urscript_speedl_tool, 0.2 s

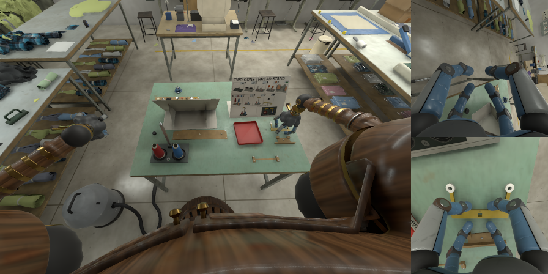R 570 849 588, 0 100 0, 64 0 -77, 55, tips 0 -38 179, 38 0 179, 0 37 179, -38 0 179. L -596 599 450, -44 61 66, -54 -77 34, 44, tips 0 32 179, 32 0 178, 0 -32 179, -32 0 179. Base. Head -11 58. Camera 867, 0 85 52, 100 0 0

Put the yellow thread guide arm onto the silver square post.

speedl(in_tool([-0.002, -0.001, 0.006, 0.00, 0.00, 0.00]), a=5) # right
rq_move(201) # right
set_thumb([0.000, 0.044, 0.000]) # right
set_index([-0.046, 0.000, 0.000]) # right
set_middle([0.000, -0.049, -0.002]) # right
set_ring([0.043, 0.000, -0.001]) # right
speedl(in_tool([0.002, 0.000, 0.001, 0.00, 0.00, 0.00]), a=5) # left
rq_move(197) # left
set_thumb([0.000, 0.000, 0.000]) # left
set_index([0.000, 0.000, 0.000]) # left
set_middle([0.000, 0.000, 0.000]) # left
set_ring([0.000, 0.000, 0.000]) # left
set_base([0.000, 0.000, 0.00])
set_head([0.00, 0.00])
